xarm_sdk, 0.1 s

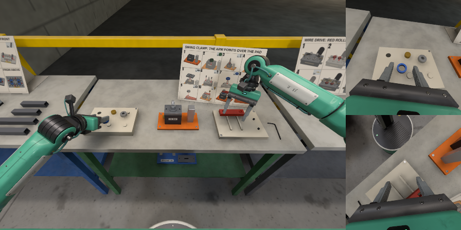R 573 -267 922, -26 18 -95, 52 85 2, 72. L 578 327 897, 79 -13 -60, -17 -99 0, 54. Base. Head 0 46. Camera 135 0 1374, 69 0 -72, 0 -100 0
right.set_servo_cartesian([573.5, -266.5, 922.1, 178.7, -18.7, 149.0])
right.set_gripper_position(555)
left.set_servo_cartesian([577.7, 326.8, 897.0, 179.8, -53.4, -9.3])
left.set_gripper_position(414)
base.move(0.0, 0.0, 0.0)
head.move(0.0, 45.9)

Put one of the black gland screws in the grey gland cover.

right.set_servo_cartesian([565.9, -317.5, 903.8, 179.0, -11.6, 162.9])
left.set_servo_cartesian([577.6, 327.0, 896.8, 179.7, -53.4, -9.2])
base.move(-0.1, 0.1, 0.0)
